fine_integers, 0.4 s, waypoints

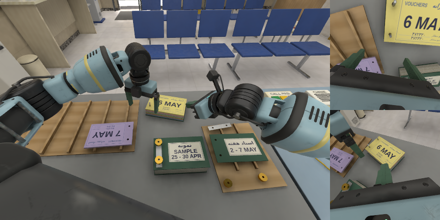R 562 45 135, 41 64 -65, 85 -53 2, 0. L 537 232 93, -9 0 -100, -7 -100 1, 110. Base. Head 18 48. Camera 190 24 506, 64 20 -74, 31 -95 0
56200,4495,13457,-22204,-12427,-10390,0,53698,23247,9286,31341,-1027,-1354,11000,0,0,0,3114,8387

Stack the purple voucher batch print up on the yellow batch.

56211,4483,13389,-22208,-12430,-10384,0,49953,25747,9284,30106,7663,-1175,11000,0,-3,-1,3108,8384
